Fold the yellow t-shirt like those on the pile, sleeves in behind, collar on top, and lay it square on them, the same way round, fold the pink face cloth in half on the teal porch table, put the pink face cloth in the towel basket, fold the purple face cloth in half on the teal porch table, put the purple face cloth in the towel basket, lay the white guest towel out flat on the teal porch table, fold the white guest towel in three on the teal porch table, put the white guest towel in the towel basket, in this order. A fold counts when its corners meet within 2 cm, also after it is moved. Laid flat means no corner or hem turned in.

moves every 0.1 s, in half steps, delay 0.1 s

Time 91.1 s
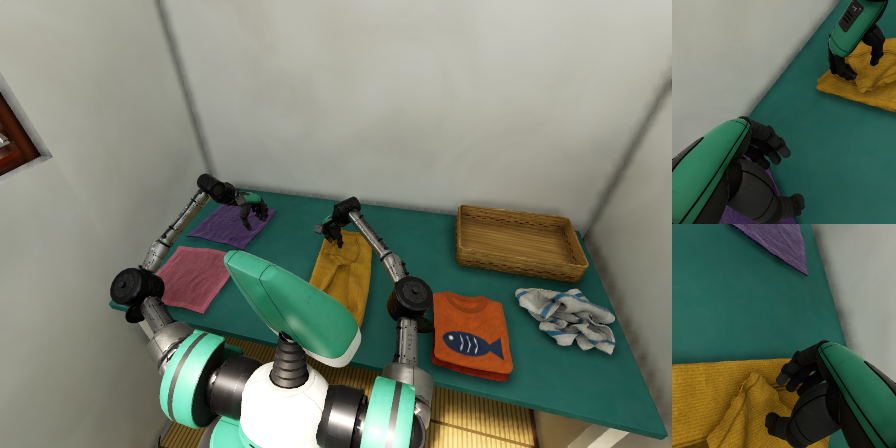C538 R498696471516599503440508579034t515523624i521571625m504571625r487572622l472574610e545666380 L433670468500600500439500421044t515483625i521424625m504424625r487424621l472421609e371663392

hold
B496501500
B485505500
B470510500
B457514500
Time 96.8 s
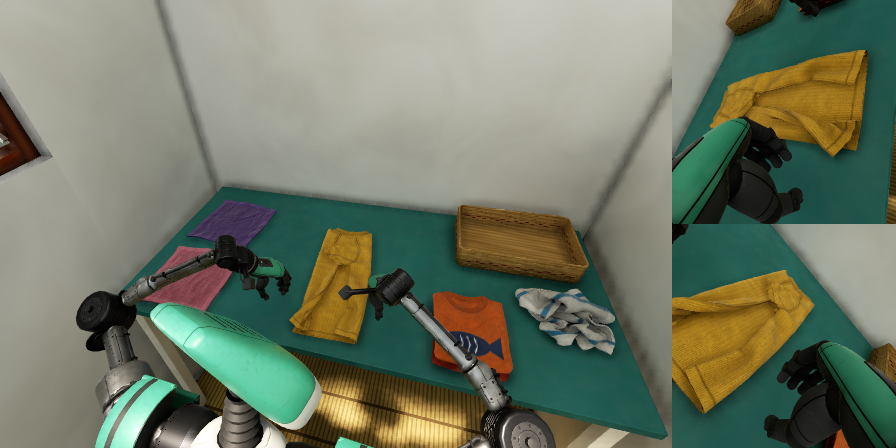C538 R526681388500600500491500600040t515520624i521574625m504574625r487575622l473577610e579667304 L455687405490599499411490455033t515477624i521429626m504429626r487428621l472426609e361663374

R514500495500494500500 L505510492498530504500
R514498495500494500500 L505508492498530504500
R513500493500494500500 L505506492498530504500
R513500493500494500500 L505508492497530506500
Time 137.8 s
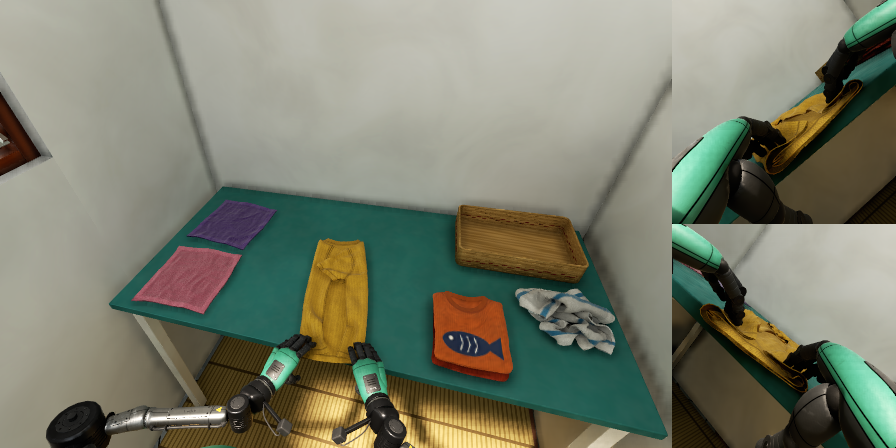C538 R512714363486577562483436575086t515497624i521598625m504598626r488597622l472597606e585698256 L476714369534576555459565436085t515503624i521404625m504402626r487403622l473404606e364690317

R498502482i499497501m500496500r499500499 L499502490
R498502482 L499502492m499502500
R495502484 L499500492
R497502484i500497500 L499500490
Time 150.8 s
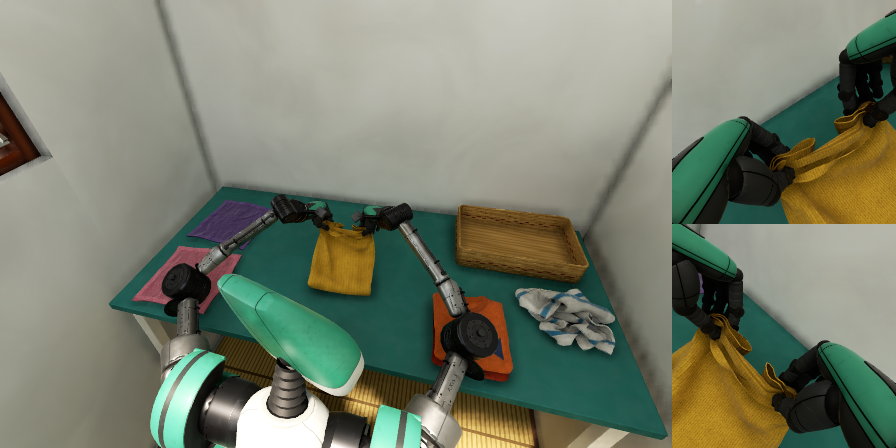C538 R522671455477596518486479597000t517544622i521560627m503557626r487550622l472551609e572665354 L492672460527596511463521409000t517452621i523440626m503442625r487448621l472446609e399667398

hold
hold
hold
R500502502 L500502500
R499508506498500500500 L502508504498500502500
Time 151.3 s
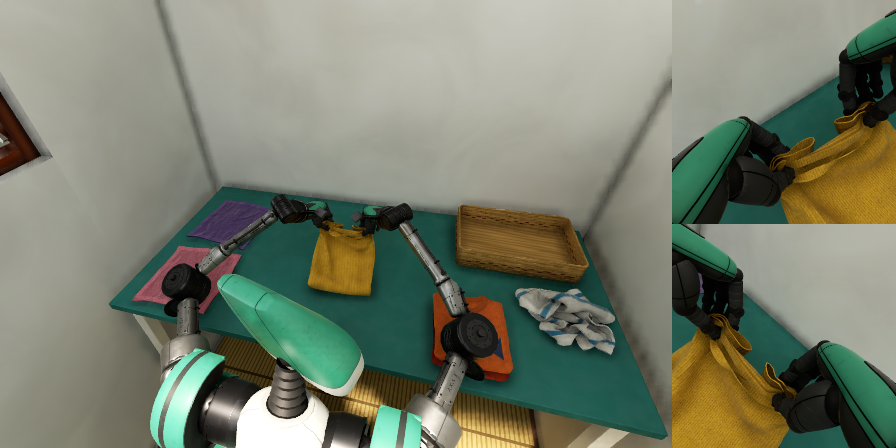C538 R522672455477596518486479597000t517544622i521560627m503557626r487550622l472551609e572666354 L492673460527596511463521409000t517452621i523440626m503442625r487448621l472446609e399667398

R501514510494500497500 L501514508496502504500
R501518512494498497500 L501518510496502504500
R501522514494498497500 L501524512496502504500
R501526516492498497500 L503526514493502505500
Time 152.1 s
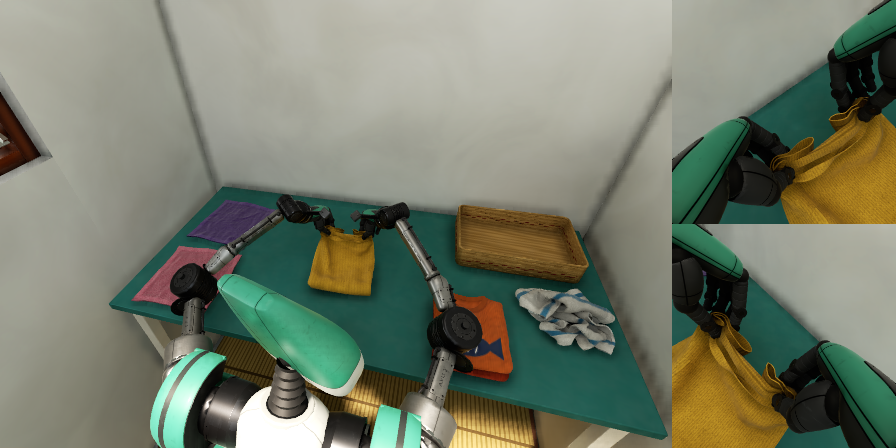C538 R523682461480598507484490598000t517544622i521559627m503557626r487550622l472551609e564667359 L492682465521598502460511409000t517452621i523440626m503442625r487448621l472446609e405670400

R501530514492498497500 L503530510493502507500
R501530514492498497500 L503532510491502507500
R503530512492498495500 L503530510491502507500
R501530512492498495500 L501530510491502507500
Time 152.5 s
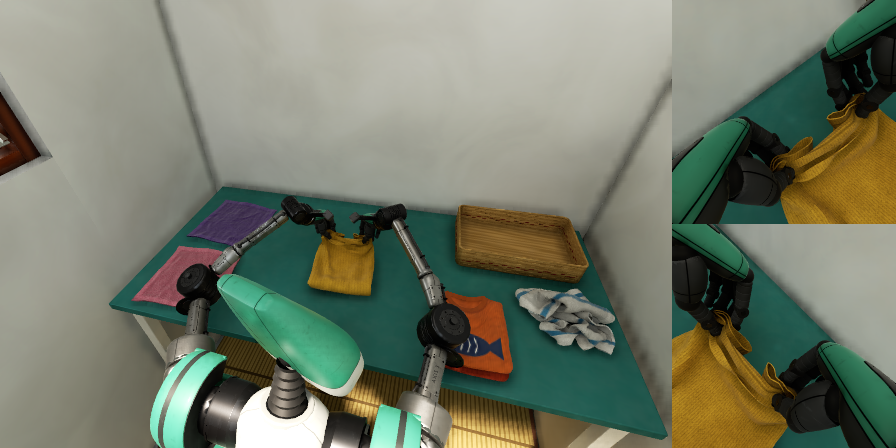C538 R523689464483599500482497598000t517544622i521559627m503557626r487550622l472551609e558668362 L493690468516599495458502409000t517452621i523440626m503442625r487448621l472446609e409671401

R499530510492498495500 L501532508491502505500
R501530510492498495500r500499500 L501532508493502505500
R501526508494498497500 L501528508493502505500
R499522506494498497500 L501522506493502505500e514496501
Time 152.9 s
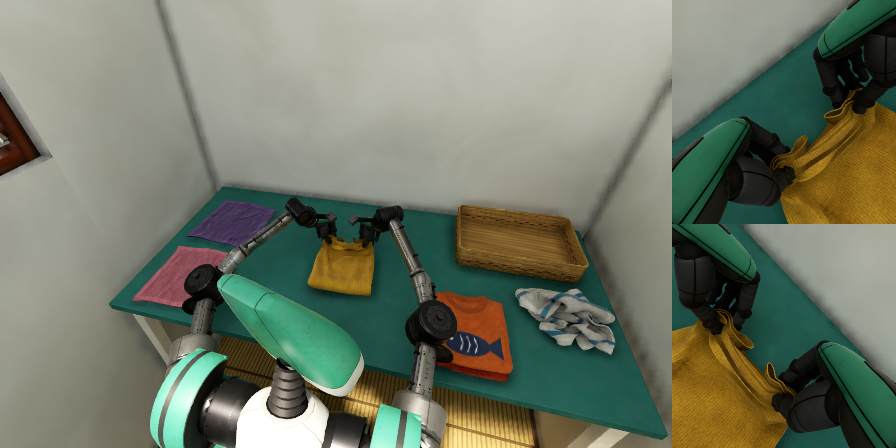C538 R523696466486599495481502598000t517544622i521559627m503557626r487549622l472551609e552669365 L493696469512599490457496410000t517452621i523440626m503442625r487448621l472446609e413673402

R500516504 L500518502496502504500
R500512502498500498500 L500510502498500504500
L500506500
hold
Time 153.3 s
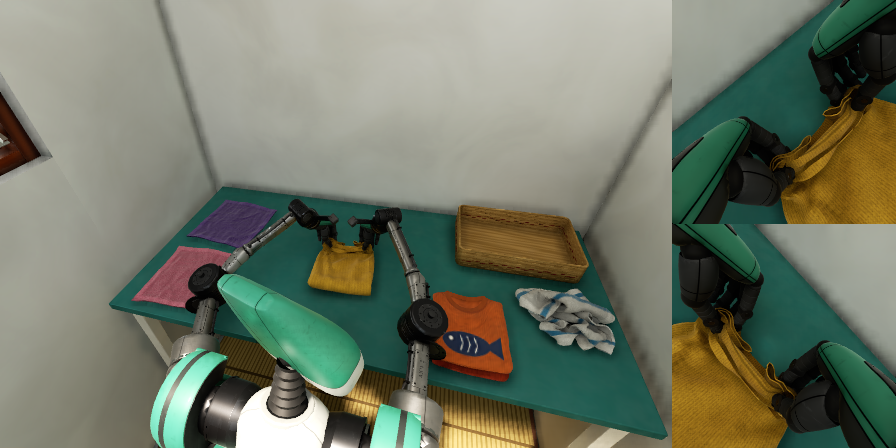C538 R523699466487599492480505598000t517544622i521559627m503557626r487549622l472551609e550669366 L493700470509599486456491411000t517452621i523440626m503442625r487448621l472446609e415672402

L498500500
R500498500
hold
hold
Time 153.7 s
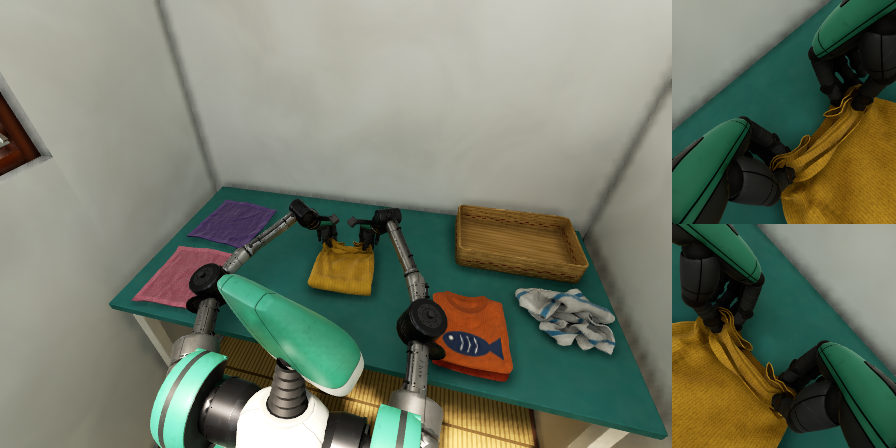C538 R523699467487599492480505598000t517544622i521559627m503557626r487549622l472551609e549669366 L493700470509599486456491410000t517452621i523440626m503442625r487448621l472446609e414672402

R502498502m502487494 L500498502502502500500
R502496504504500498500t502525487i499477490m502490495r500502500l500502500 L502496504504502498500t502478488i497521492m501509496r500499500l500499500
R499496506506500499500t499503498i500493496m501500498r500508500l499507500 L501496506506500499500t499500499i498507497m501500499r500492501l500493500
R501498506508500499500t497494502i500497498m501500499r501508500 L501496506508500499500t498511503i498502499m501500500r500493500l500494500
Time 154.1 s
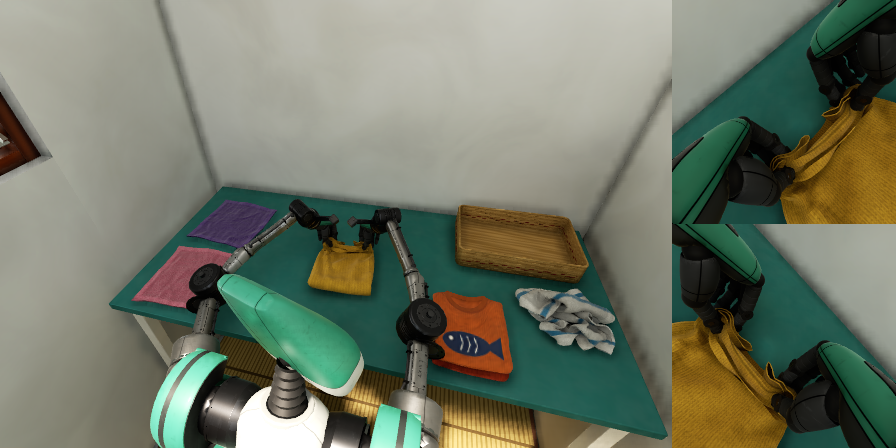C538 R523699468488599495480502598001t518543622i522560626m504559625r487554621l472555609e550669366 L493700471509599490456495410000t517454621i523440626m504441625r487444622l472442609e414672402

R501496506510500499500t497486503i499504499m500506500r501508499l500511500 L501494506510500499500t497519503i497495499m500494500r501491500l500492500
R501494506510500499500t497489502i499502499m500502500r500505500l500506500 L499494506510500499500t497514503i498499499m500498500r500497500l500497500
R501494506508500499500t498486501i499508500m500507500r500509500l500508500 L499494506508500499500t498516501i499494500m500494500r500494500l500493500
R501492506508500499500t499490500i500508500m500508500r500511501l500509500 L499492508508500499500t500509500i500492500m500493500r500492500l500491500
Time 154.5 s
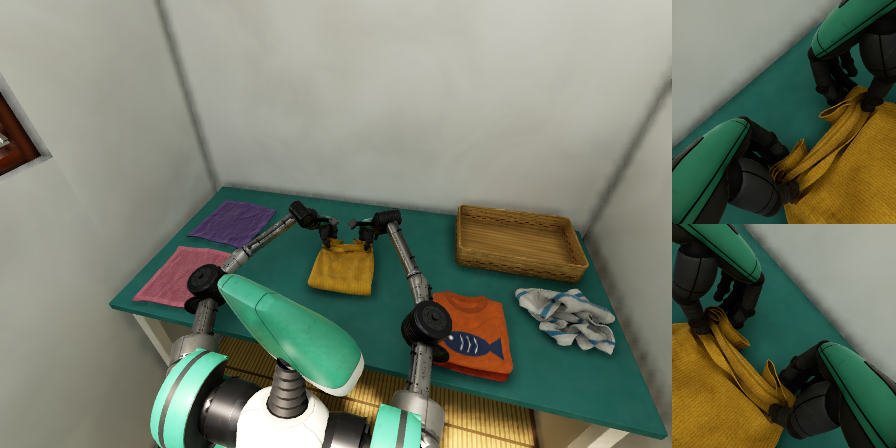C538 R524698469489599502480496598017t515530625i521562625m504562625r487561621l471564609e553670365 L493699473510599496456500410018t514471625i520438625m504438625r487438622l472437609e413673402

R503490506510500499500t500494500l501508500 L499490508510500497500t500505500m500493500r500492500
R505488509510500499500e513494493 L499486506510500497500
R505486507510500499500 L497484508510500499500
R505480507512500497500 L495480508512500499500
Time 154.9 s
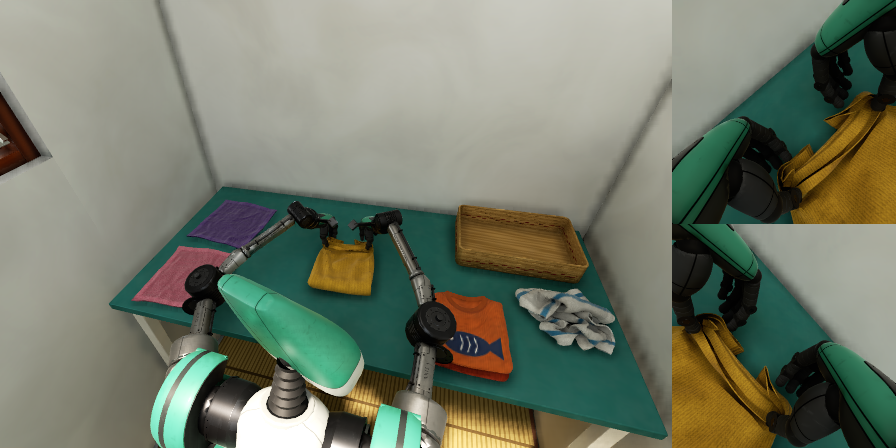C538 R525695471490599509480489597030t515524625i521569625m504569625r488570622l472571609e555670364 L493696475511599503456508411031t515476625i521430625m504431625r487430622l472429609e411673402

R512478505514500497500 L489478509514500497500
R518472504514500499500 L485472509514500497500
R522468498510500499500 L477468506510500499500
R529464491506500499500 L470464499506500499500
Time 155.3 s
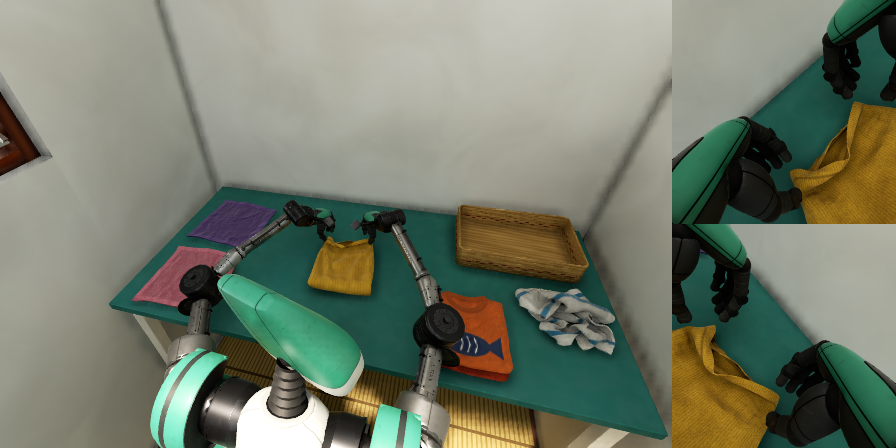C538 R528690473491598518480481596031t515524625i521569625m504570625r488570622l472572609e560669362 L490691477512598512456517412031t515476625i521430625m504431625r487430622l472429609e407672401

R538460481 L458460494
R544458476 L449458489
R549458470 L445458485498500500500e461482486
R547462466496500500500 L443462483496500502500
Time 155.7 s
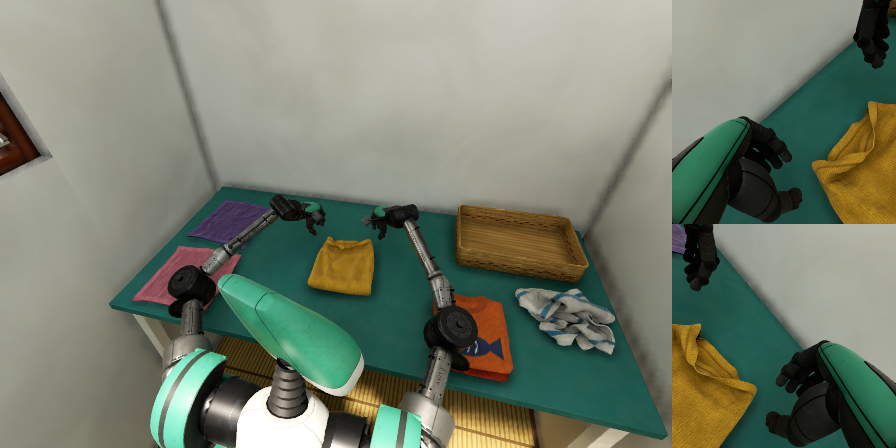C538 R538682468491598519480479596031t515524625i521569625m504570625r488570622l472572609e566667358 L480682475513598513456518412031t515476625i521430625m504431625r487430622l472429609e399669398

R539468471494500501500 L453468486496500502500
R528480478 L465480489496500502500
R517488489 L482490496
L494496499498500500500
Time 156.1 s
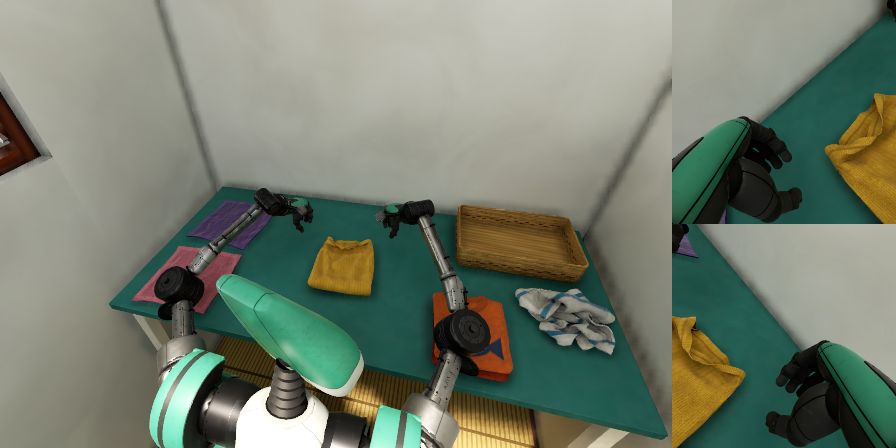C538 R544676463491598517480482596031t515524625i521569625m504570625r488570622l472572609e570665355 L472678473512599511456515411031t515476625i521430625m504431625r487430622l472429609e395668396

R500498500498500500500
hold
hold
R495500493500494500500t500499500i500502500m500501500r500502500l500502500 L494500497500502502500t500501500i500499500m500499500r500499500l500498500
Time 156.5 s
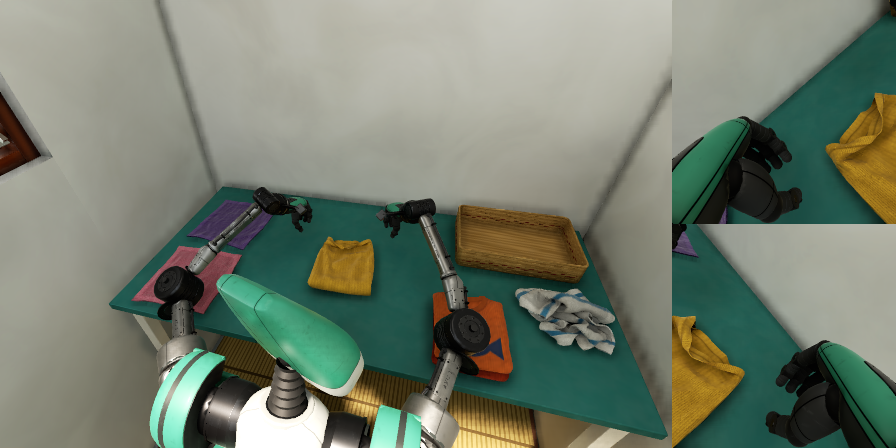C538 R544677463491598516479483596031t515524625i521569625m504570625r488570622l472572609e569665356 L472678473512599510456515411031t515476625i521430625m504431625r487430622l472429609e395668397

R489500487500490498500t500495500i500505500m500505500r500505500l500505500 L486500495t500505500i500495500m500495500r500495500l500494500
R486500479498486496500l500505500 L477498492498504502500
R480498472496482496500 L469498489498506504500
R475498466496476496500 L463498487498510504500
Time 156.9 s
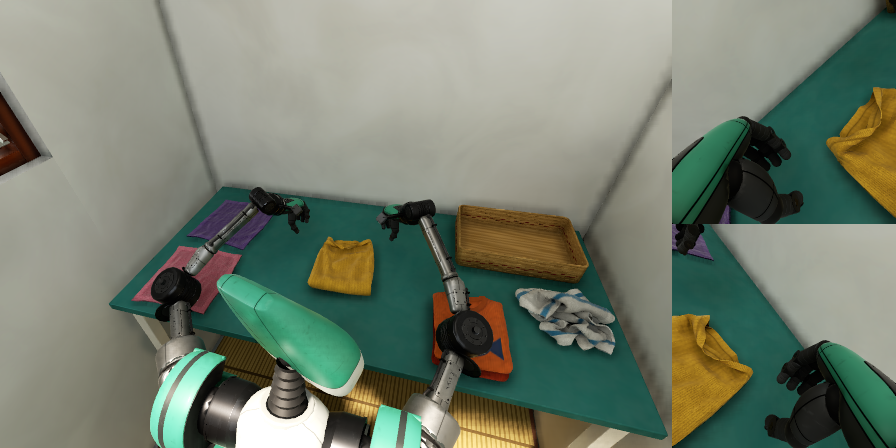C538 R540677458492599513468485593040t515519625i521574625m504574625r488574622l472577609e571666355 L466678471510599509452513413040t514481625i521425625m504426625r487425622l472423609e392668395

R471500461496470496500 L457498486495510506500
R472500459494470495500 L453498486495510506500
R471500461494470495500e507496495 L453498486497510506500
R469498461494470495500 L455498484497510506500
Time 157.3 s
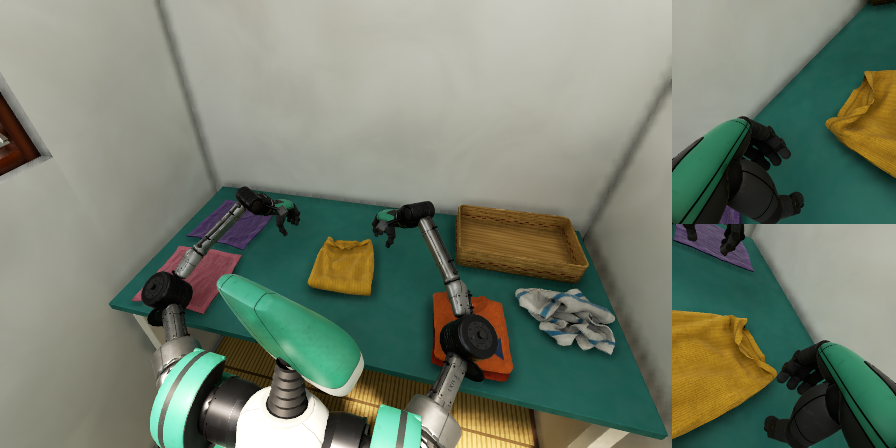C538 R535677451493599509450488586040t515519625i521574625m504574625r488575622l472577609e573666353 L458678468508600506446509416040t514481625i521425625m504426625r487425622l472423609e386669392

R470498459495470493500 L455498484497510506500
R470500459494470495500 L453498486495510506500
R470500459494470495500 L453498486495510506500
R470500459494470495500 L455498486495510506500
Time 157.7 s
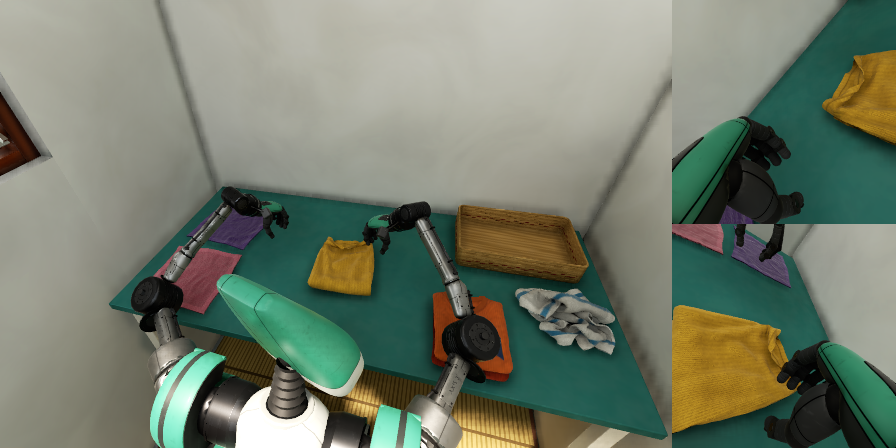C538 R528677441496600504429495570040t515519625i521574625m504574625r488575622l472577609e573667353 L447677465503600503439504421040t514481625i521425625m504426625r487425622l472423609e381670389

R469500461494470495500 L455498486497510506500
R473500465496474496500 L459498486498510504500e479496484
R477500470496478496500 L467498489498508504500
R484498476496484496500 L475498492498506504500
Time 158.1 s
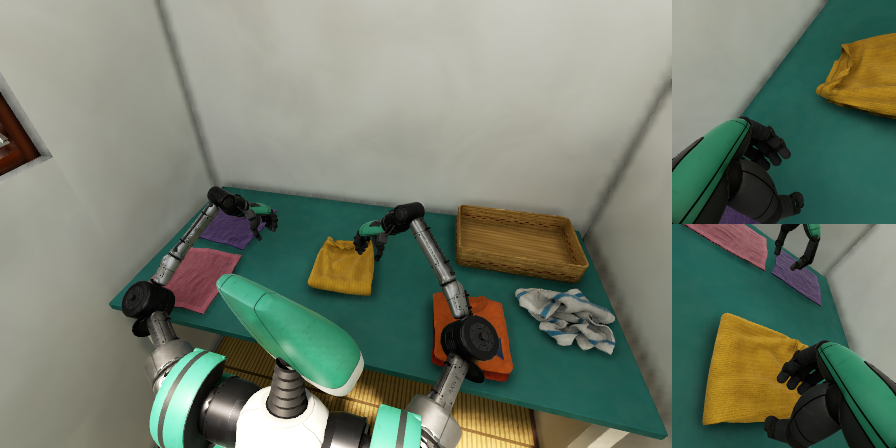C538 R523677434500600501417499556040t515519625i521574625m504574625r488575622l472577609e573667353 L438677462500600501434501425040t514481625i521425625m504426625r487425622l472423609e377669386

R489500483498488498500 L482500494
R493500491 L490500497
hold
hold
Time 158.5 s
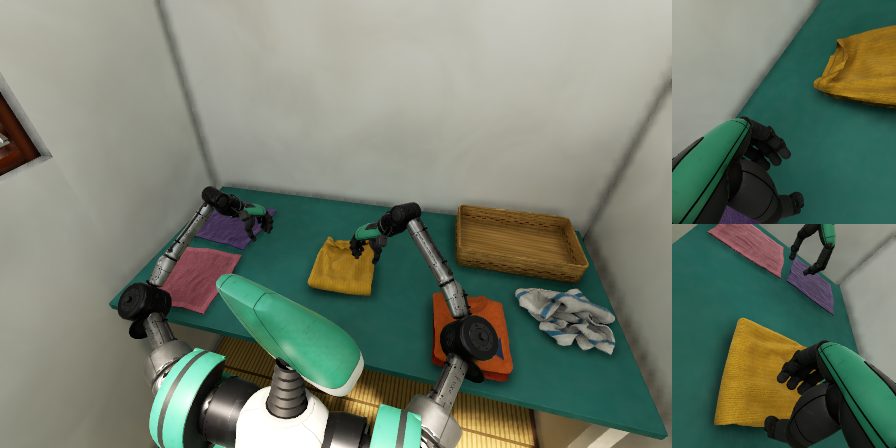C538 R522677432500600501415500553040t515519625i521574625m504574625r488575622l472577609e573668353 L437677461500600500433500426040t514481625i521425625m504426625r487425622l472423609e376670385

hold
R500494500 L500494498
R500480498e490496503 L500480496e506496503
R498462496e480486502 L498462496e512486501
R499450494502500498500e474470498 L498450496502500500500e512470497
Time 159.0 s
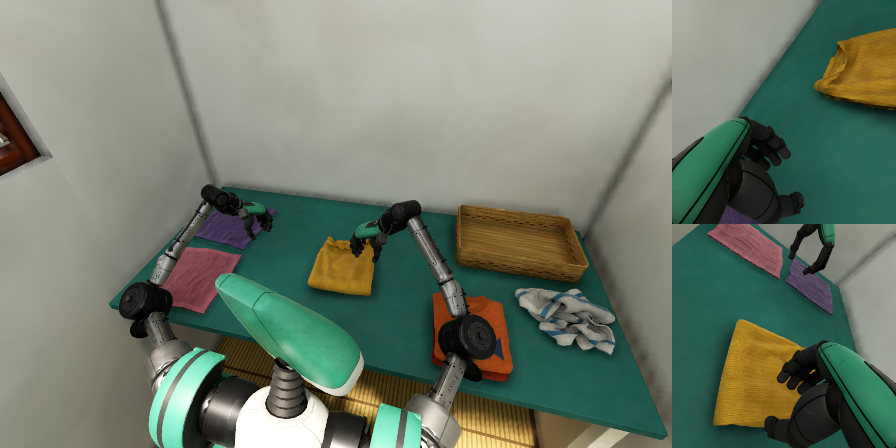C538 R521671432500600501415500553040t515519625i521574625m504574625r488575622l472577609e571666354 L437671461500600501433500426040t514481625i521425625m504426625r487425622l472423609e377668386

R499444494e472460495 L499444494e514460495
R498444498e470458497 L500444496e516460497
R500456502500500500500e474462496 L500458500e514464497
R500462502e478462494 L500464502500500500500e512466495
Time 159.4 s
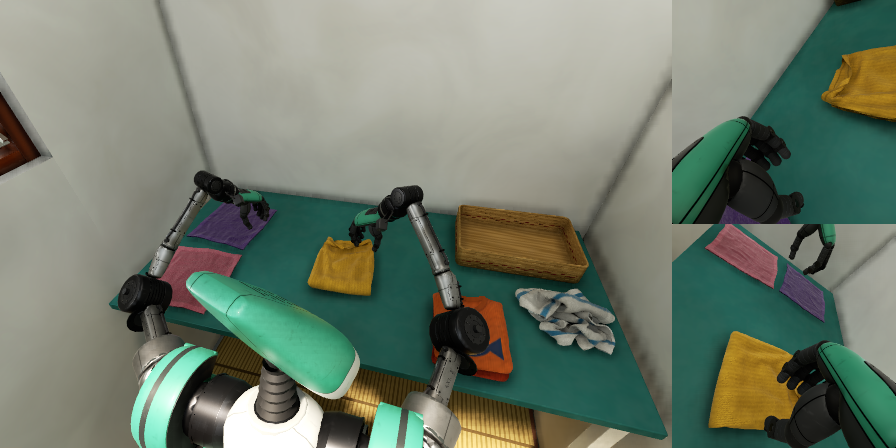C538 R521660431500600501415500553040t515519625i521574625m504574625r488575622l472577609e565657353 L436660460500600501433501426040t514481625i521425625m504426625r487425622l472423609e381660385

R500460500e479458492 L502460500e513464493
R500458498e477456492 L500458498e513460493
R500458500e477454492 L500460500e511458491
R500464500e479456492 L500466502e511460491
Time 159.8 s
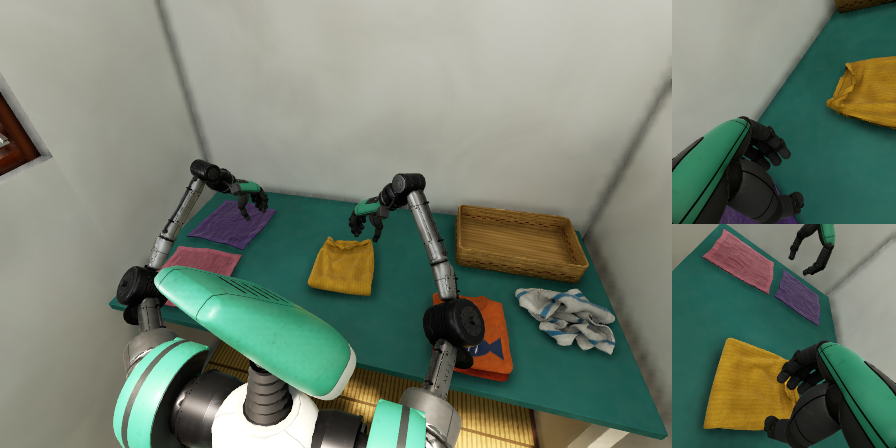C538 R521652431501600501415500553040t515519625i521574625m504574625r488575622l472577609e560647351 L436652460500600501433501426040t514481625i521425625m504426625r487425622l472423609e383651384

R500464502e479456490 L500464502e513460493
R502462502e477454492 L500462500e515460493
R502462500e477454492 L500464500e515460493
R500462500e474452494 L500462500e517460493
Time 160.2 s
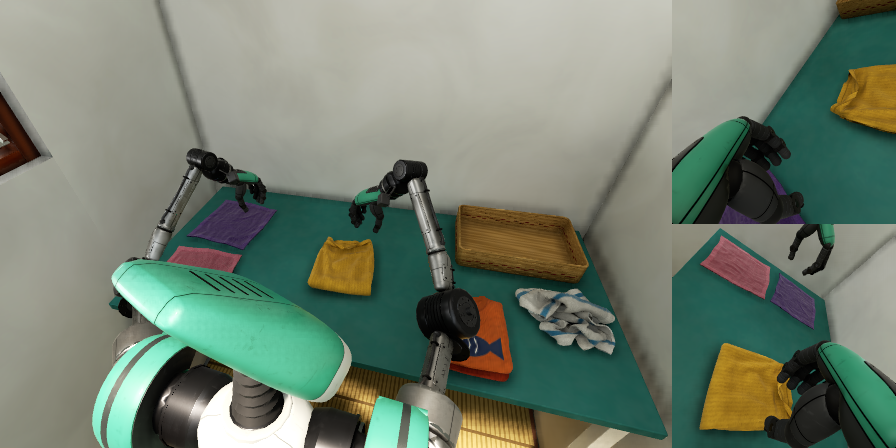C538 R521644432500600501415500553040t515519625i521574625m504574625r488575622l472577609e555637350 L436644461500600501433501426040t514481625i521425625m504426625r487425622l472423609e386642382

R500466502500500500500e472452493 L502466502498500500500e519462494
R500476504e474458494 L502478502498500502500e517466493
R502490504498500500500e480478498 Le516486495
R502500502e488498501 L502500502
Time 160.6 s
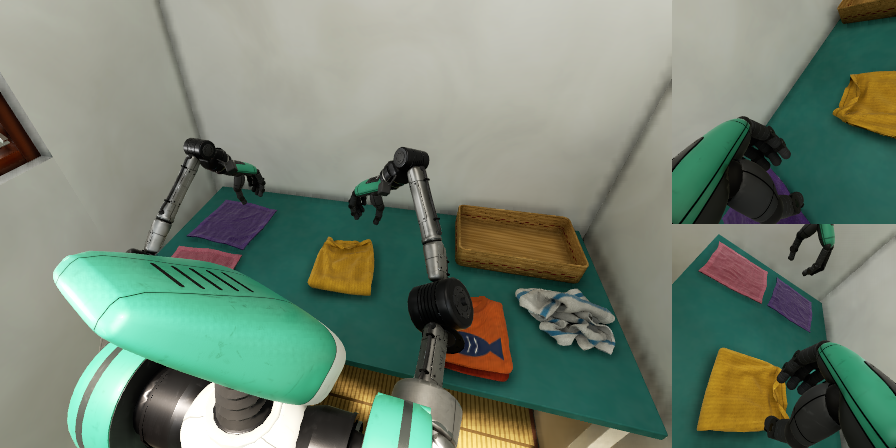C538 R522639432500600501415500553040t515519625i521574625m504574625r488575622l472577609e549629348 L437639461500600500433500426040t514481625i521425625m504426625r487425622l472423609e390636381

hold
hold
hold
hold
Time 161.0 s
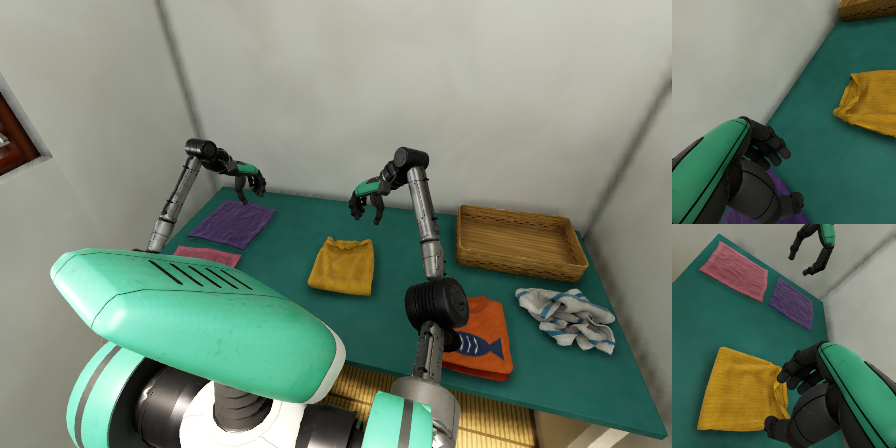C538 R522640432500600500415500553040t515519625i521574625m504574625r488575622l472577609e549630349 L437640462500600500433500426040t514481625i521425625m504426625r487425622l472423609e390637381

B501503500
B506513500
B513526500
B517532500
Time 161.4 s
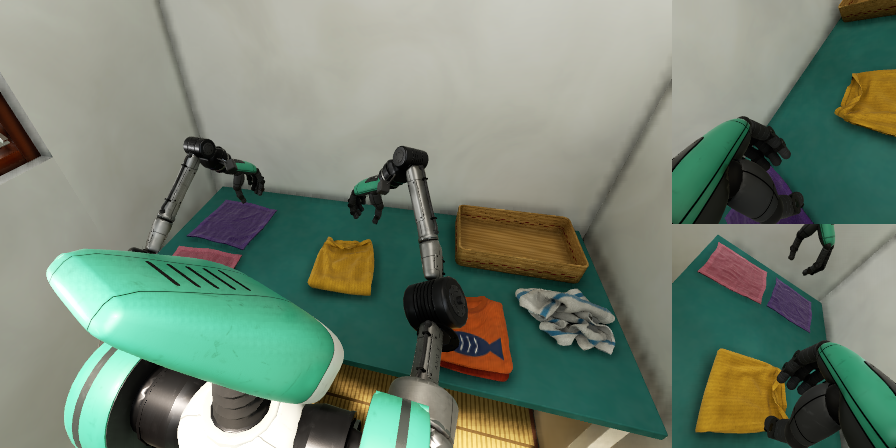C538 R519639435500600501415500553040t515519625i521574625m504574625r488575622l472577609e545630353 L434639464499600501433500426040t514481625i521425625m504426625r487425622l472423609e386637385

B514527501
B507514501
hold
hold
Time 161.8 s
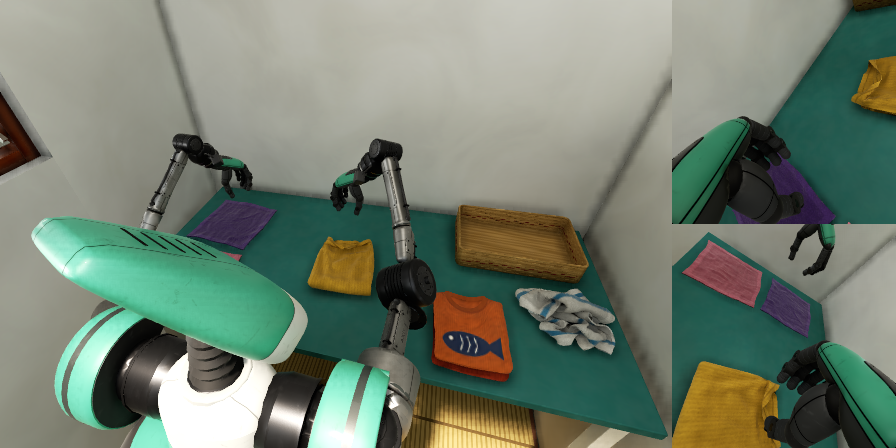C538 R510640444501600499415501553040t515519625i521574625m504575625r488575622l472577609e538630359 L425641473500600500433500426040t514481625i521425625m504426625r487425622l472423609e380637391

R509496491502500502500
R496502504 L496504504
hold
hold
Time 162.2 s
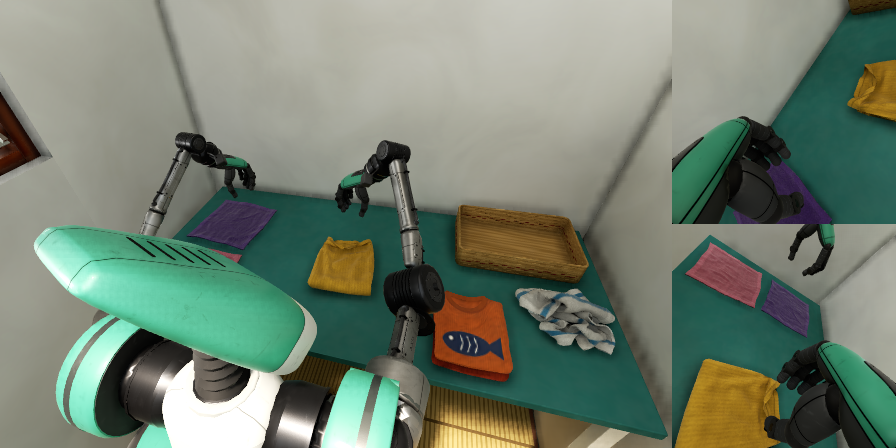C538 R511640443500600500415500553040t515519625i521574625m504575625r488575622l472577609e539630358 L426640472500600500433500426040t514481625i521425625m504426625r487425622l472423609e380637391

hold
hold
hold
R498502498500496498500t500499500i500501500m500501500r500502500l500501500
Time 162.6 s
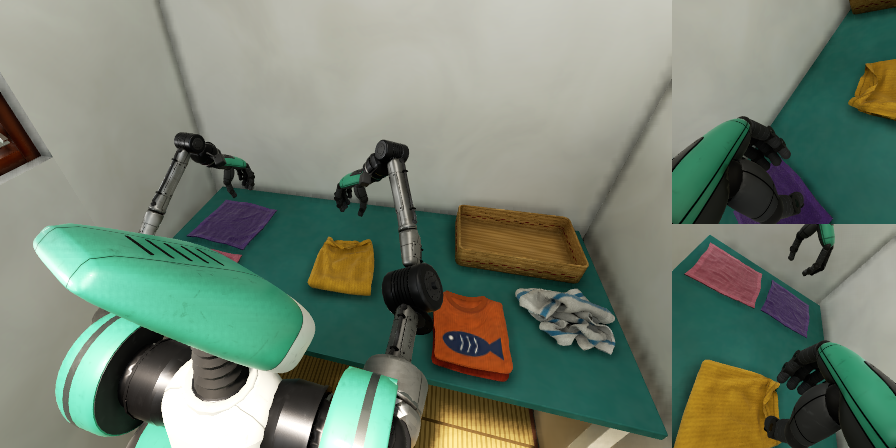C538 R512640442500600500415500553040t515519625i521574625m504575625r488575622l472577609e539630358 L427640471500600500433500426040t514481625i521425625m504426625r487425622l472423609e380637391

R495506493500490498500t500498500i500502500m500502500l500502500
R493510487500484496500
R493512483499480494500
R492516481499476494500
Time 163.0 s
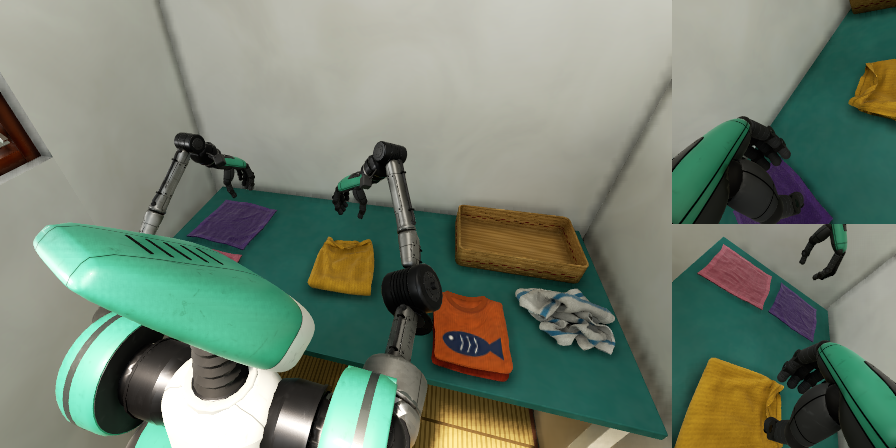C538 R510642440503600500410503544044t514517625i521576625m504576626r488576622l472579609e539631359 L427640471500600500433500426040t514481625i521425625m504426625r487425622l472423609e380637391

R490518479499472492500e504500496
R490520479499470492500e511494493
R492520477499470492500e508494497
R490522479499470492500e504498498
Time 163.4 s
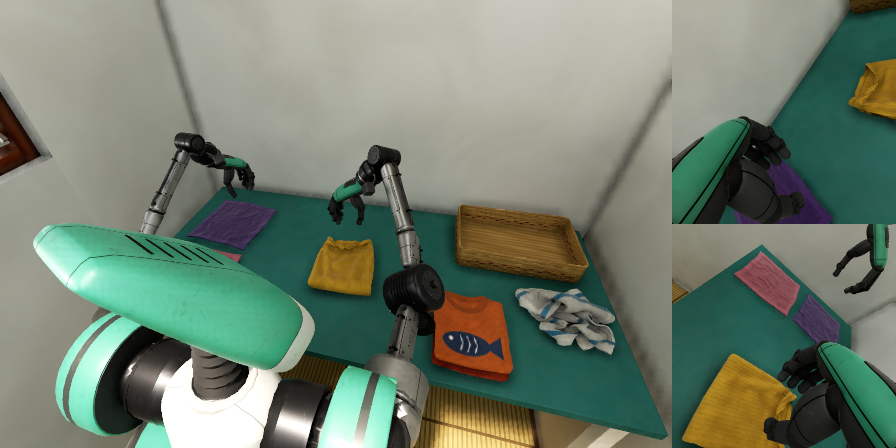C538 R509646435509600501403509523044t514517625i521576625m504576626r488576622l472579609e540630358 L427640471500600500433500426040t514481625i521425625m504426625r487425622l472423609e380637391

R490522479499470492500e504498498
R490520481499470492500e502496496
R492520481499470492500e500494498
R492522481499470492500e502494496
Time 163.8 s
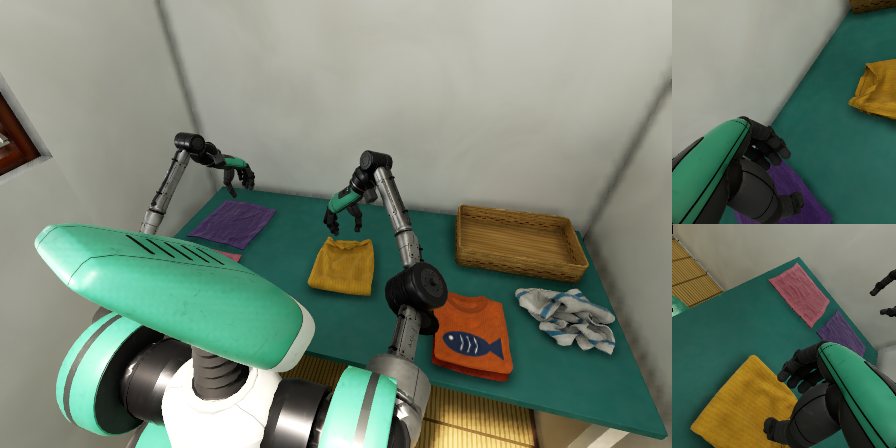C538 R507651431515599504401515501044t514517625i521576625m504576626r488576622l472579609e541630358 L427640471500600500433500426040t514481625i521425625m504426625r487425622l472423609e380637391

R491522483499470492500e500494498
R491522485499470492500e498490500
R491524487499470494500e496494500
R493524487501472494500e498498502
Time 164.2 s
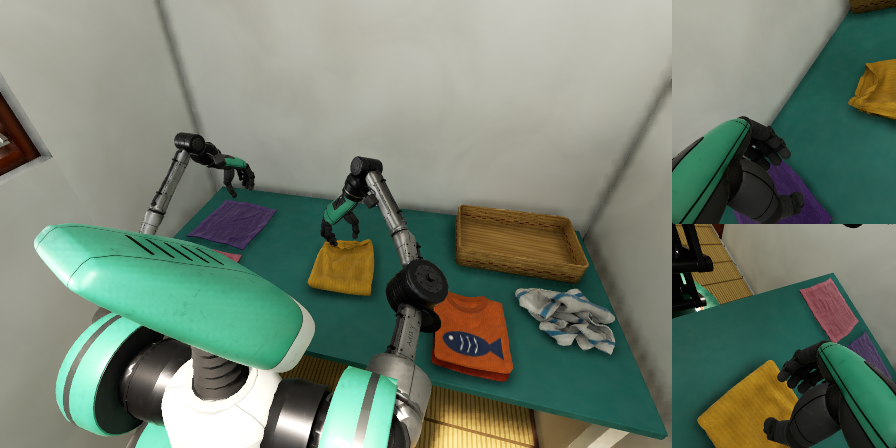C538 R505656428520598507405521479044t514517625i521576625m504576626r488576622l472579609e540628358 L427640471500600500433500426040t514481625i521425625m504426625r487425622l472423609e380637391

R493522487501472492500e496500502
R495522489499470492500e492494501
R495524491499470492500e490496503
R495526491499470494500
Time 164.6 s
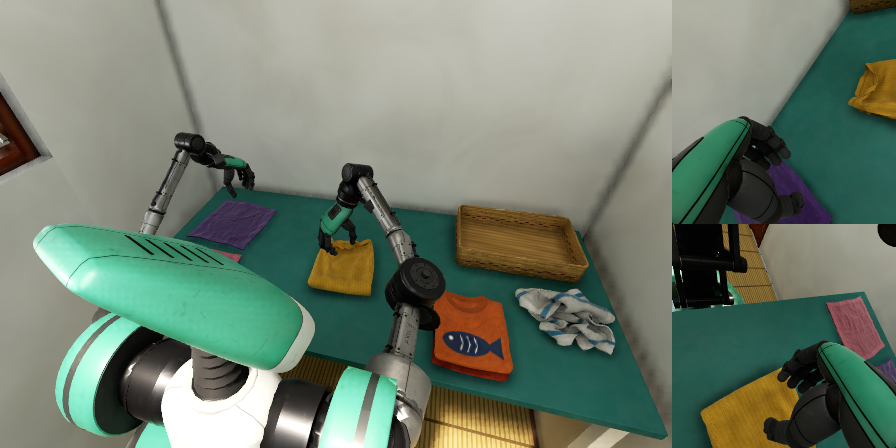C538 R504661426524596512413527459044t514517625i521576625m504576626r488576622l472579609e539628358 L427640471500600500433500426040t514481625i521425625m504426625r487425622l472423609e380637391

R495526491500470498500
R495528491500470500500
R497530492500468498500e498504500
R497530494502468498500e500498500
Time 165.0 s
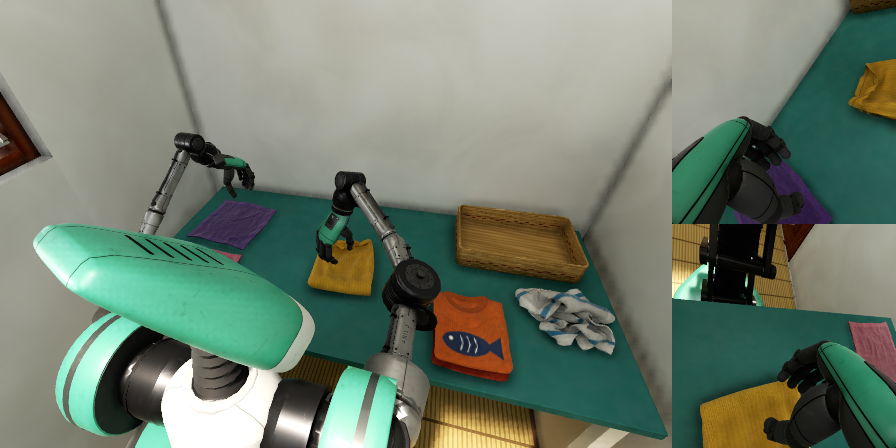C538 R503668425522596518425528440044t514517625i521576625m504576626r488576622l472579609e538630359 L427640471500600500433500426040t514481625i521425625m504426625r487425622l472423609e380637391

R497528494502470500500e500504502
R495530493500470500500e496510502
R495532493500470500500e496512502
R496530496500470500500
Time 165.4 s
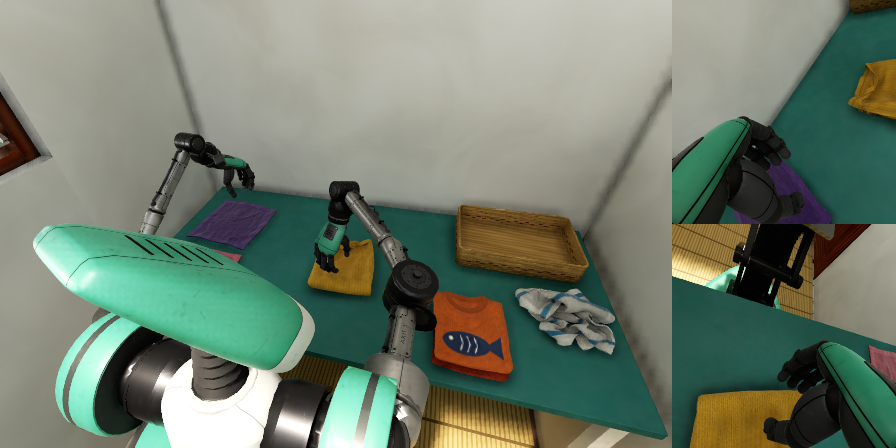C538 R502675424517596523441529424044t514517625i521576625m504576626r488576622l472579609e538631359 L427640471500600500433500426040t514481625i521425625m504426625r487425622l472423609e380637391

R496530496500468500500
R496532496502468500500
R496532496502470500500
R496534498500470498500
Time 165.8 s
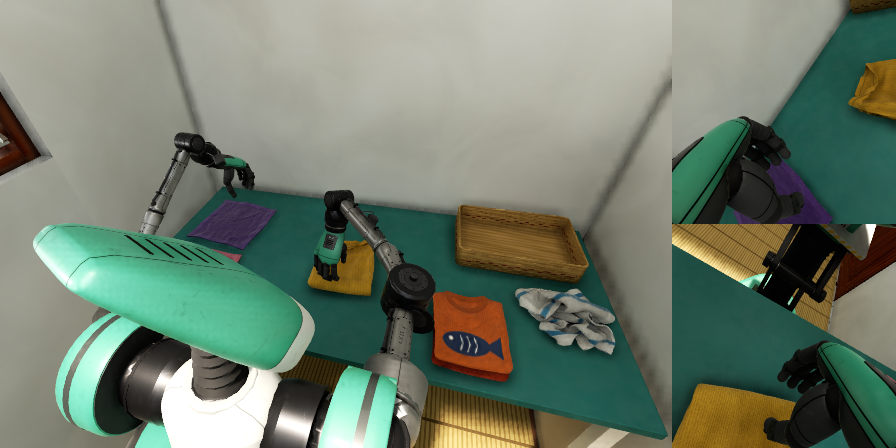C538 R501681423512595528460530413044t514517625i521576625m504576626r488576622l472579609e537634359 L426640471500600500433500426040t514481625i521425625m504426625r487425622l472423609e380637391

R496532498500470498500
R498528498502472500500
R498524498502478500500
R500518500500484500500
